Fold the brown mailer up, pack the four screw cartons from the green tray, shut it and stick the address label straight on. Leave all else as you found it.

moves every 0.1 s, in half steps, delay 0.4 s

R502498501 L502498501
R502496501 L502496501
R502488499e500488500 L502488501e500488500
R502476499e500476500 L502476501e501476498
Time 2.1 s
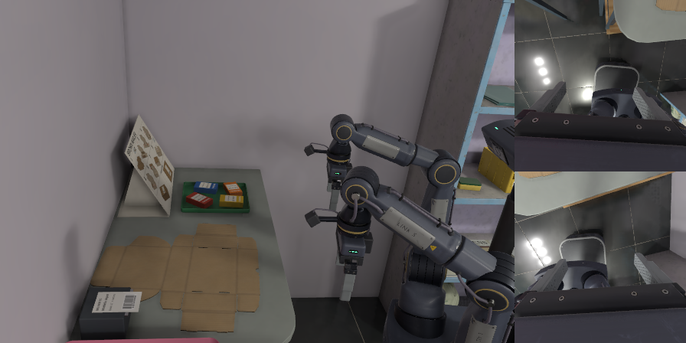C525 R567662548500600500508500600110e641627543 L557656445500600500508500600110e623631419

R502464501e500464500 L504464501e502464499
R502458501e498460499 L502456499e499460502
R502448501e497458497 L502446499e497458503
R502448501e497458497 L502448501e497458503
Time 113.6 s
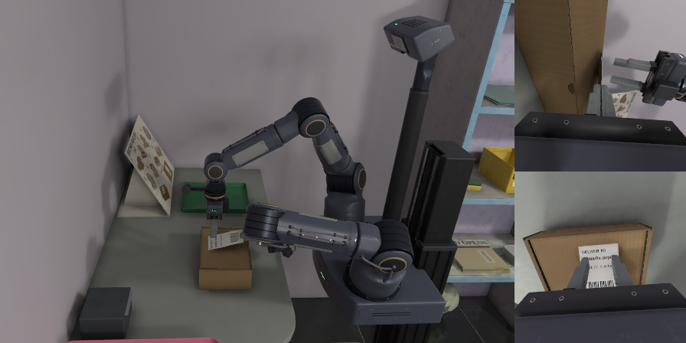C525 R478701548500600500490500599036e544599553 L499702548404524511476403498000e514649489

L502498501500500500512
L502496501
L502492501
hold
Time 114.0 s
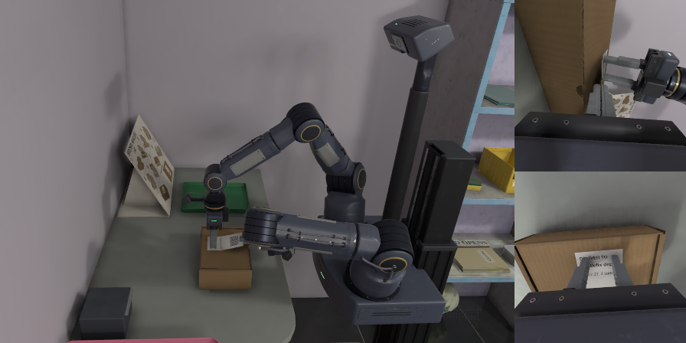C525 R478708548500600500490500599036e541602552 L499704548404525511475403497000e513652488

L509494498
L530494482
L548492462500502500512
R510494501 L537480442500514500500
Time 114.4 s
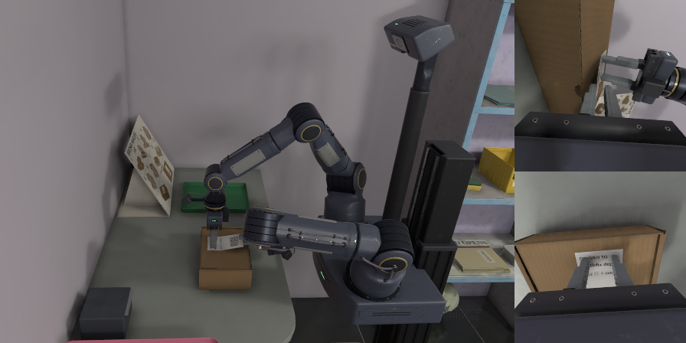C525 R478708548500600500490500599036e541602552 L499703548404525511475403497012e513651488

R520486502 L511468430500524500511
R543486502 L502460420500532500500
R557498504e534478499 L503460424500532500512
R543510504e518492495 L503460424499534502500
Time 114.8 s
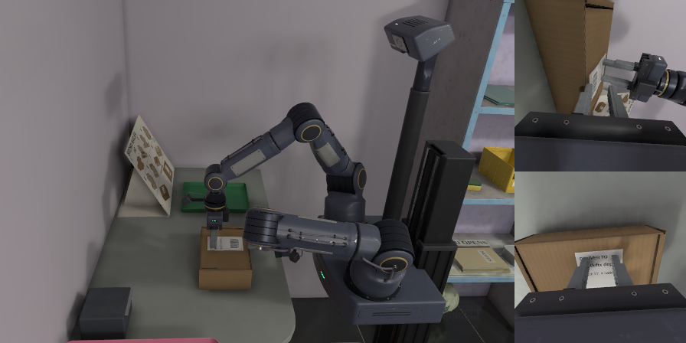C525 R478708548499600500490500599036e541602552 L506702543404525513474403498024e514651487

R516518502e500504494 L503460424499534502512
R503514503 L503460424500534500500
R503506503 L504464428500532500500
R512496503 L502484455498520499500
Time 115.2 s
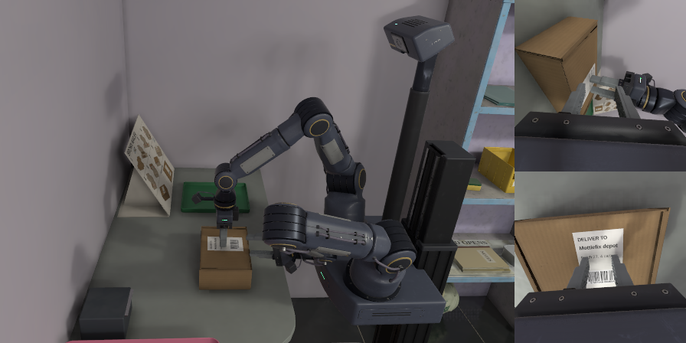C525 R487707548500600500490500599036e546598552 L506694527409525534474403503047e524632460

R524486505 L501496484
R541488508
R556498508 L501496502500500500500
R542510506
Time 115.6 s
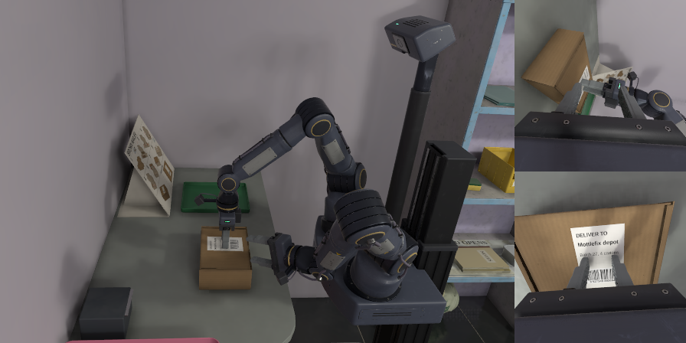C525 R487708548499600500490500599036e547598552 L506687511419525554476403509060e559609437

R518518503 L501498502
R502516501
R501502502500500500505
R502466509
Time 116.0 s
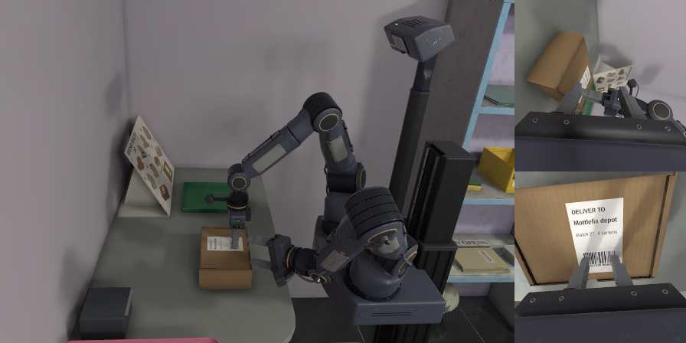C525 R496707549500600500490500599036e552594553 L507687510420525555476403510060e564607436

R502428523500500500518
R500418552e535464543
R498432579500500500516e523470550
R498444593e515474558
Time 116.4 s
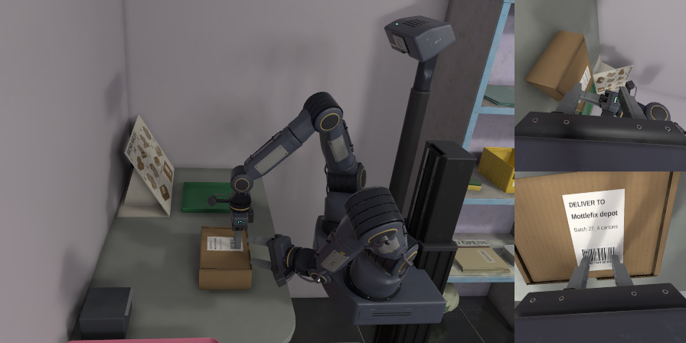C525 R497708550500600500490500599036e552594553 L506687510420525555476403510060e564607436

R499450591e513476558
R502468559e507488535
R502488523
hold
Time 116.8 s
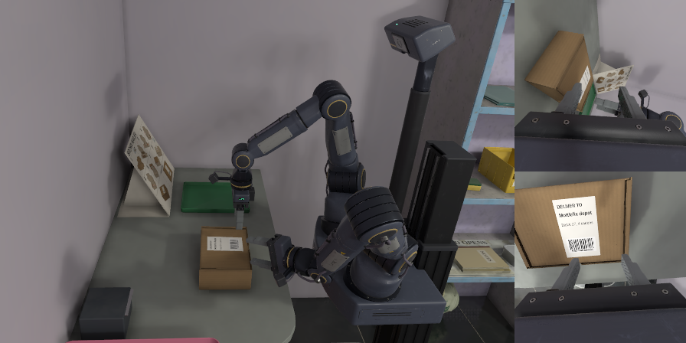C525 R496693562499600500490500599070e559587562 L506687511420525555476403510060e564607436

hold
hold
hold
hold
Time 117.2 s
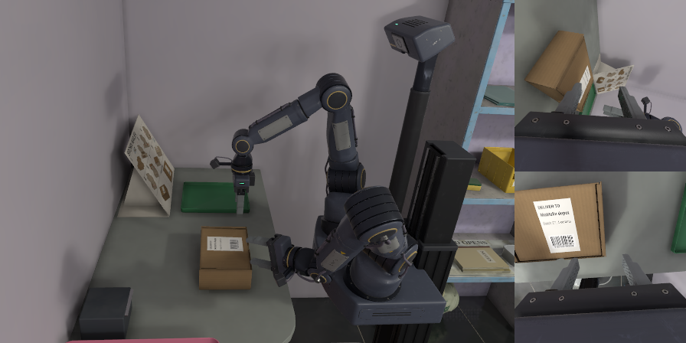C525 R496687572499600500490500599070e561584570 L506687511420525555476403510060e564607436

L504500499
hold
hold
hold
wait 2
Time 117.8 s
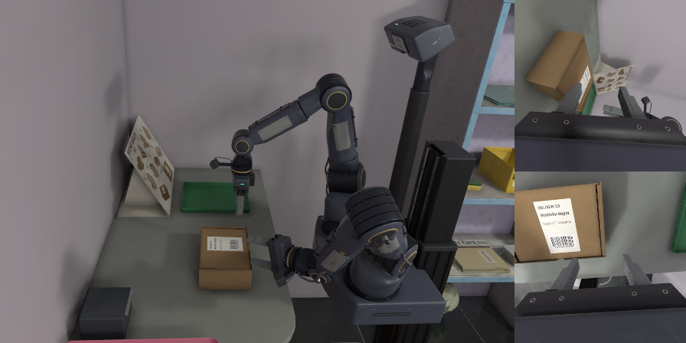C525 R496687571499600500490500599070e561584570 L507687510420525555476403510060e564607436

hold
hold
hold
hold
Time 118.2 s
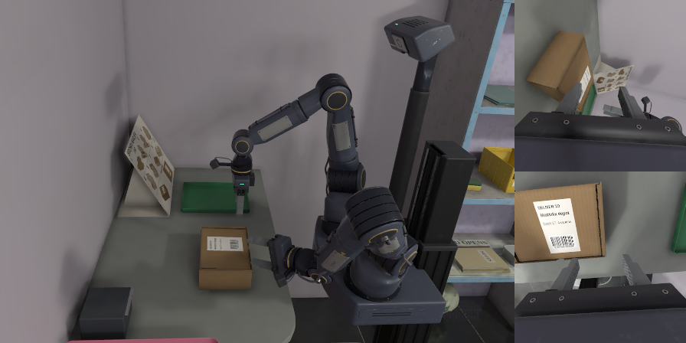C525 R496687571499600500490500599070e561584570 L507687510420525555476403510060e564607435

hold
hold
hold
hold
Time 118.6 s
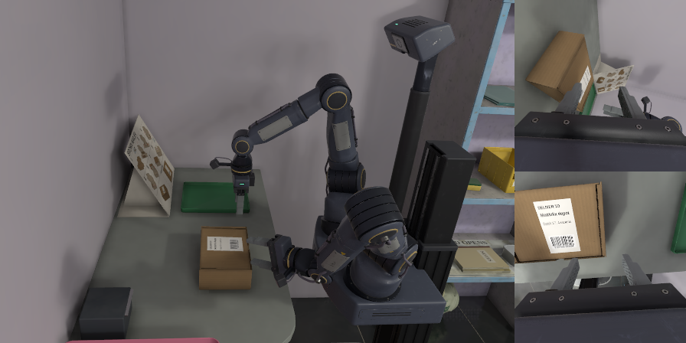C525 R496687571499600500490500599070e561584570 L507687510420525555476403510060e564607435

done
